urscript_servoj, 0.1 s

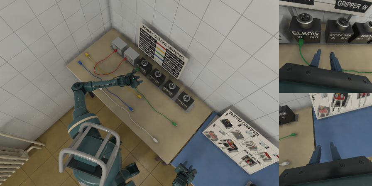R joints 11 43 1 125 45 -82 11, 483 -300 930, 68 18 -71, 25 -97 0, 30. L joints 19 62 -20 109 42 -59 32, 543 386 893, 72 2 -69, 2 -100 0, 30. Torso joints 357. Base. Camera 171 -124 2262, 21 29 -93, 85 -53 3
servoj([0.1934, 0.7439, 0.0195, 2.1868, 0.7875, -1.4330, 0.1873]) # right
rq_move(186) # right
servoj([0.3396, 1.0798, -0.3565, 1.9014, 0.7298, -1.0293, 0.5659]) # left
rq_move(186) # left
set_torso([0.357])
set_base([0.000, 0.000, 0.0000])

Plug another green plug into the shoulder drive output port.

servoj([0.4175, 1.0117, -0.4326, 1.9033, 0.7852, -1.0215, 0.4258]) # left
set_base([0.000, 0.000, 0.0002])
